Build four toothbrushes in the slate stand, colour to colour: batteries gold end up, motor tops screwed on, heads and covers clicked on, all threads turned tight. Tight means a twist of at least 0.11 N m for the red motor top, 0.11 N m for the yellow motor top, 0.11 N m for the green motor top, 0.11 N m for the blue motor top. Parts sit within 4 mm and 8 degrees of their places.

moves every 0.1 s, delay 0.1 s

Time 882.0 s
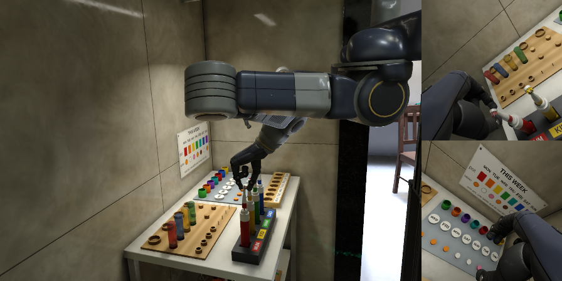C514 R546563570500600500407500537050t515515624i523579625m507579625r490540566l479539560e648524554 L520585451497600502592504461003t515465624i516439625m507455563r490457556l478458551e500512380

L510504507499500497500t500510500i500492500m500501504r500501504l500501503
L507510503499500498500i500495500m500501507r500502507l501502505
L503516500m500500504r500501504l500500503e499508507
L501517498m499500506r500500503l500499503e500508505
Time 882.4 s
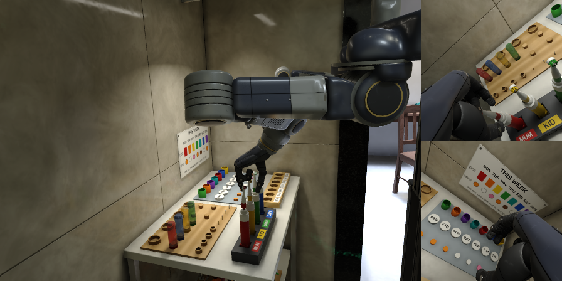C514 R546563570500600500407500537050t515515624i523579625m507579625r490540566l479539560e648524554 L524588454500600500592500461016t515475624i515431625m507456569r490459562l478460555e499516386

L501516498m499500502r500500502l500500502e499510504
L501516498m500500502r500500502e500510503
L502519497m500500503r500501504
L502516498r500501504l501500501
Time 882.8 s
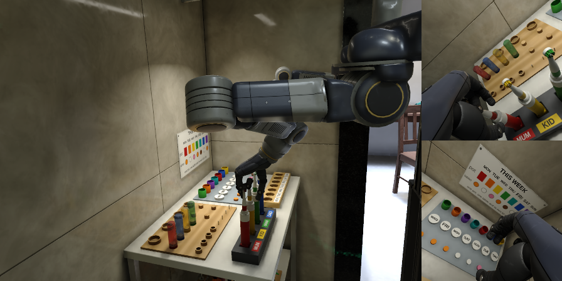C514 R546563570500600500407500537050t515515624i523579625m507579625r490540566l479539560e648524554 L523593454498600500592502461017t515475624i515431625m506457572r490459562l478460558e499519388

Lm500499504r500501505
L502515496m500499504
Lr499500505l500501501
Lr499500505
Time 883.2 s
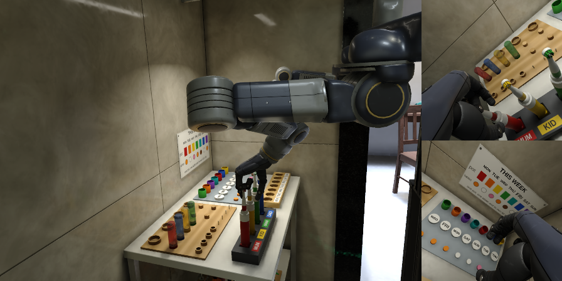C514 R546563570500600500407500537050t515515624i523579625m507579625r490540566l479539560e648524555 L523593454496600499592503461017t515475624i515431625m506457574r491460564l479460559e499519389

Lm500499503r499500505
L503508496t501506500i500495500
L503495496
L498476498t500505500e501483486
L492457500m500500499e503469483
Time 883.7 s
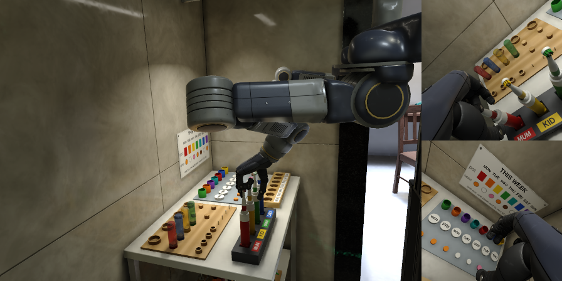C514 R546564570500600500407500537050t515515624i523579625m507579625r490540566l479539560e648524555 L524592453498600499592501461023t515480624i515427625m506456576r490460569l478461559e499519389

L481461502499500500500r500500498
L464484506496500502500m500501498
L450506510495499502500
L446519510495499502500r500500498e500504496
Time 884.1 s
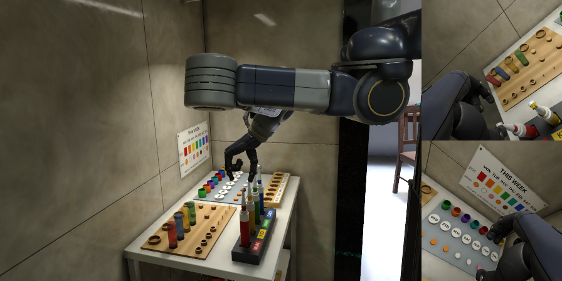C514 R546563570500600500407500537050t515515624i523579625m507579625r490540566l479539560e648523554 L514579455498600496592500462025t515481624i515426625m506456575r490460568l478461559e500508381

L448525509495500503500e499506503
L450528509495500503500e498511508
L453530509495499503500e497516512
L454532509496499503500e498518517
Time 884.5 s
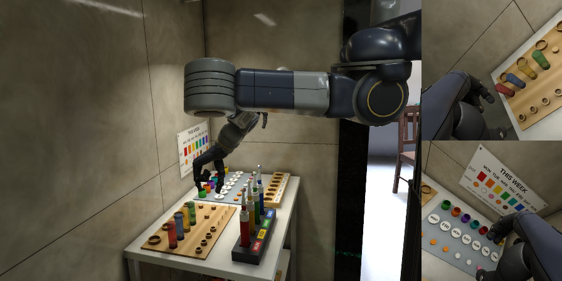C514 R546563570500600500407500537050t515515624i523579625m507579625r490540566l479539560e648524554 L490589458496599488593499463025t515481624i515426625m506457574r490460566l478461559e500512382

L455533508496500503500e499518519
Re499503501 L457533508496500503500e500521520
L464529507496500503500
L475524504
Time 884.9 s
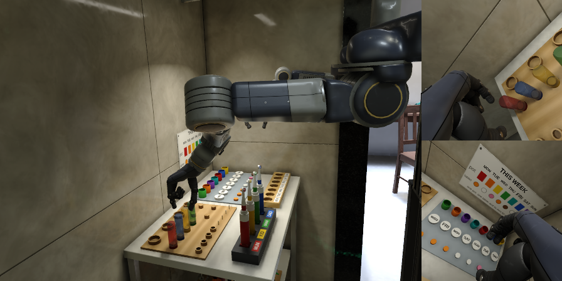C514 R546563570500600500407500537050t515515624i523579625m507579625r490540566l479539560e648524554 L467605462493598479593499464025t515481624i515426625m506457574r490460566l478461559e499522392

L486516502499500502500
hold
L501501499
hold
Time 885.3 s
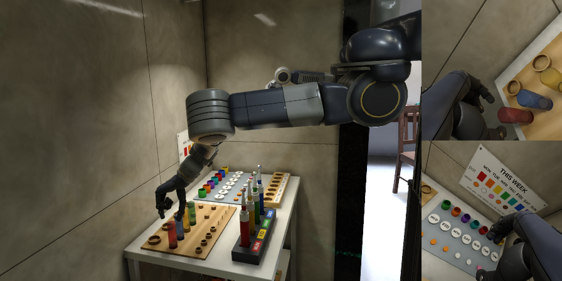C514 R546563570500600500407500537050t515515624i523579625m507579625r490540566l479539560e648524554 L462611463491597477593500464025t515481624i515426625m506457574r490460566l478461559e499525394

hold
L501510499t500495500i500505500
L501520499e502512506
L501523499t500495500i500505500e502512509
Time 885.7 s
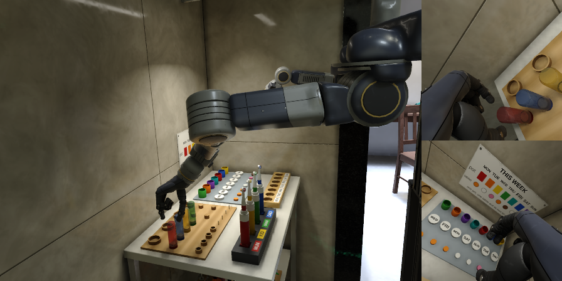C514 R546563570500600500407500537050t515515624i523579625m507579625r490540566l479539560e648524554 L462614463491597477593500464022t515479624i515428625m506457574r490460566l478461559e499527395

L500521500t500495500i500505500
L501513499t500496500i500505500
Lt500496500i500505500
Lt500498500i500505500
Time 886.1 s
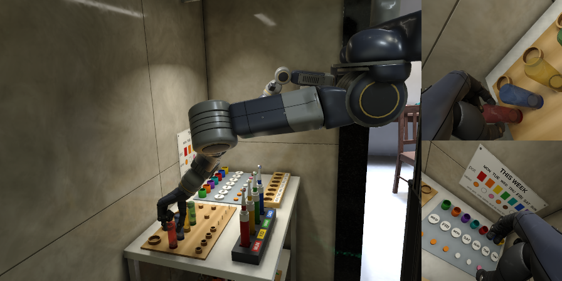C514 R546563570500600500407500537050t515515624i523579625m507579625r490540566l479539560e648524554 L462621463491597477593500464014t515474625i515433626m506457574r490460566l478461559e500531397

Lt500493498i500507498m500500499
Lt501486496i502513496m500500497r500500497l501499498
L500498499t502479493i503519493
L501489499t502480494m500500497r500500497l501499497
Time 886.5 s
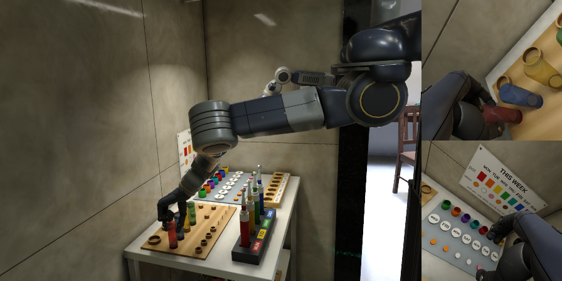C514 R546563570500600500407500537050t515515624i523579625m507579625r490540566l479539560e648524554 L462621463491597477593500464011t515473624i515435625m506457572r490460565l479461558e500531396

L503478498t502480494i503519493m500500497r500500497
L511467496t501483496i502516495m500500497r500500497l500500498e497479492
L521458493t500489497i501510497m500500497r500500497l500500498e497471487
Re498501501 L530455491t500490498i501509498m500500497r500500497l500500498e498471487
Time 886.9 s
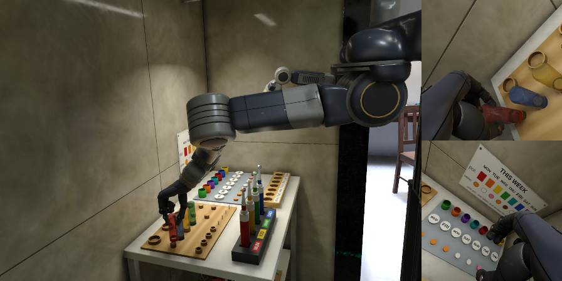C514 R546563570500600500407500537050t515515624i523579625m507579625r490540566l479539560e648524554 L464612462491597478593501464011t515472624i515436625m506457569r490460562l479460556e499525394

Re500498501 L535456489t501488497i502511497m500500497r500499497l500499498e499472486
L538457489t501486496i502514496m500500497l500499498e501473489
L540458489t502484496i503516495m500500497r500499498l500499498e502474491
L541460488t502482495i503518494m500499498r500499498l500499498e503475494
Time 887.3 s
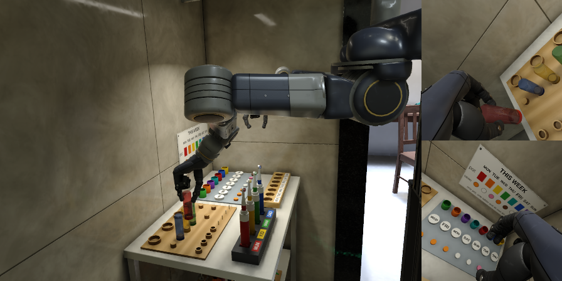C514 R546563570500600500407500537050t515515624i523579625m507579625r490540566l479539560e648523554 L479593459490597478593501464011t515472624i515435625m507457566r490460558l478459553e499512388

L542461488t502480494i503520493e504476497
L544463488m500499499r500499499e504478499
L545465487m500499499r500498499e505480503
L546469487e505482507
